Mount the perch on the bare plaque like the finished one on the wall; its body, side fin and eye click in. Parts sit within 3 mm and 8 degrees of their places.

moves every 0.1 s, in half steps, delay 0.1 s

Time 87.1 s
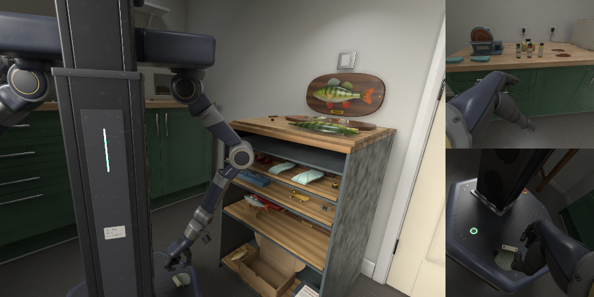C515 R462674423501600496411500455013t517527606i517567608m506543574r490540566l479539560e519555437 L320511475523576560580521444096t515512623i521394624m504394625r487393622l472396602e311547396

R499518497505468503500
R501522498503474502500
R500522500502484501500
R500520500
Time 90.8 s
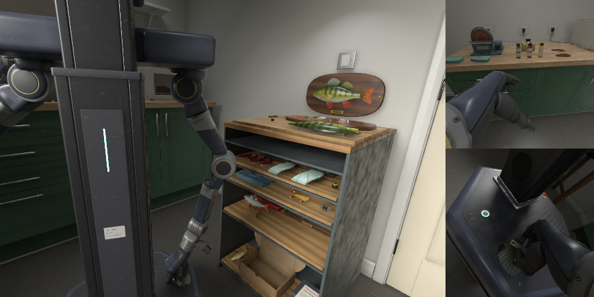C515 R460689422500600500425500434002t518533606i518558608m507543569r490540561l479540556e503566438 L320511475523576560580521444096t515512623i521394624m504394625r487393622l472396602e312547396

R500490500
R501484498i501493497m500500497r500501497l500500498
R501482498
R500476500m500500497l500500498
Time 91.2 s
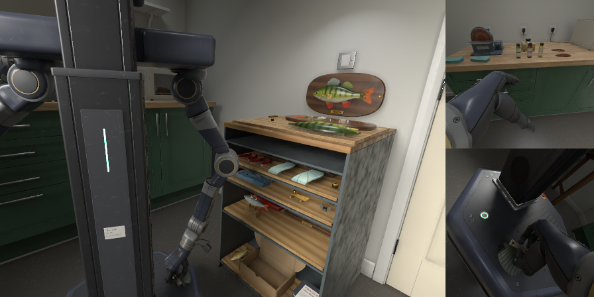C515 R460686422500600500425500434002t518533606i518558608m507543566r490540558l479540553e506565439 L320511475523576560580521444096t515512623i521394624m504394625r487393622l472396602e311547396

R500470500
R500468500m500501498r499501499l500501499
R500470500
R501480498
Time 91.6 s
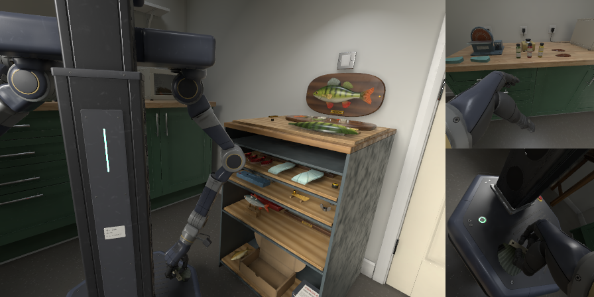C515 R460680422500600500425500434002t518533607i518558608m507544563r490541557l479541552e511561443 L320511475523576560580521444096t515512623i521394624m504394625r487393622l472396602e312547396

R501490498m500501500r500501499l500501499
hold
R500498500
hold
hold
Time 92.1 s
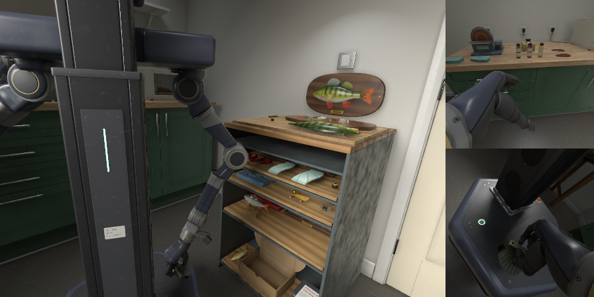C515 R460678422500600500425500434003t518533607i518558608m507545563r490542556l478542551e513559445 L320511475523576560580521444096t515512623i521394624m504394625r487393622l472396602e311547396

hold
R500498500e500498493 L501496498
R500492500e500492493 L501490498
R500482500e499482497 L501480498e501482498
R501472498e500472500 L501472498e501474498
